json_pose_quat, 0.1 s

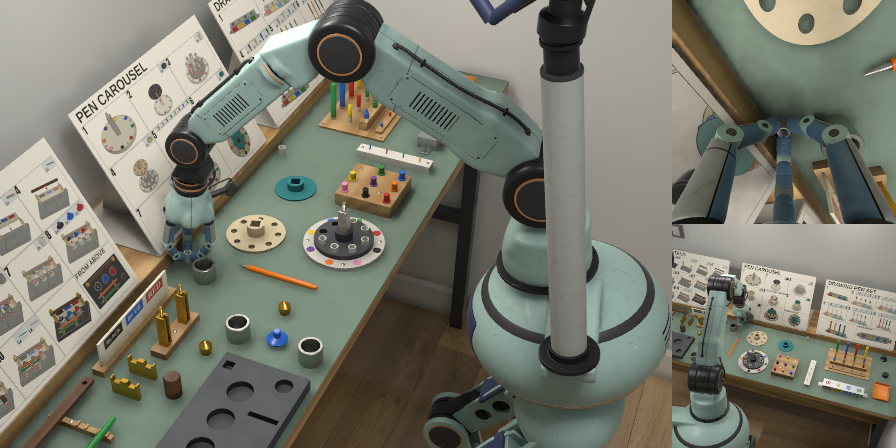R 586 6 22, 12 1 -99, -41 91 -4, 10, tips 0 -13 146, 11 6 145, -11 7 146. Base. Camera -34 1311 1187, 20 -77 -61, -97 -25 0
{"arm": {"position": [0.586, 0.006, 0.022], "rotation": [0.062, -0.213, 0.975, -0.007], "gripper": 0.010, "thumb": [0.000, -0.013, 0.146], "index": [0.011, 0.006, 0.145], "middle": [-0.011, 0.007, 0.146]}, "base": [0.000, 0.000, 0.000]}

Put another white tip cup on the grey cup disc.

{"arm": {"gripper": 0.000, "thumb": [0.000, -0.005, 0.142], "index": [0.003, 0.002, 0.141], "middle": [-0.001, 0.001, 0.140]}}
